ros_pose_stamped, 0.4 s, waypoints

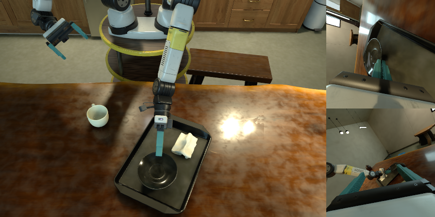R 536 -262 317, 72 70 -7, 62 -68 -38, 110. L 864 86 50, 82 -6 -57, -57 5 -82, 4. Camera 1364 93 874, -67 1 -75, 0 100 1
right_pose: {position: {x: 0.5358, y: -0.2625, z: 0.3173}, orientation: {x: -0.719, y: -0.138, z: -0.570, w: 0.374}}
right_gripper: {position: 0.1100}
left_pose: {position: {x: 0.8643, y: 0.0858, z: 0.0502}, orientation: {x: -0.602, y: 0.652, z: -0.336, w: 0.316}}
left_gripper: {position: 0.0036}

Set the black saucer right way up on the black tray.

right_pose: {position: {x: 0.5356, y: -0.2623, z: 0.3175}, orientation: {x: -0.718, y: -0.139, z: -0.570, w: 0.374}}
left_pose: {position: {x: 0.8646, y: 0.0860, z: 0.0301}, orientation: {x: -0.598, y: 0.654, z: -0.338, w: 0.317}}
left_gripper: {position: 0.0000}
